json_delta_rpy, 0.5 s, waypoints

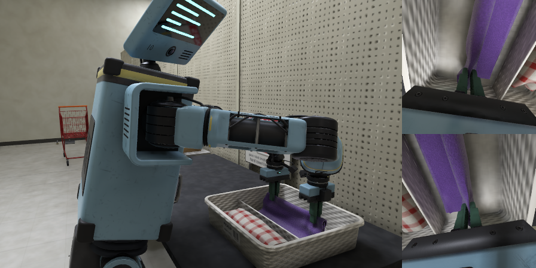R 532 -204 885, -2 0 -100, 100 3 -2, 7. L 525 9 887, -1 -1 -100, -100 -2 1, 8. Base. Camera -162 -885 1319, 38 91 -16, 92 -39 -1

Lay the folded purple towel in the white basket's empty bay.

{"right": {"position": {"x": 35.7, "y": 1.5, "z": -35.7}, "rotation": {"roll": 0.1, "pitch": -0.4, "yaw": -0.3}, "grip": 0.04}, "left": {"position": {"x": 35.8, "y": -0.1, "z": -35.5}, "rotation": {"roll": 0.0, "pitch": -0.5, "yaw": -0.4}, "grip": 0.04}, "base": {"forward": 0.0, "left": -0.2, "turn_left": 0.0}}
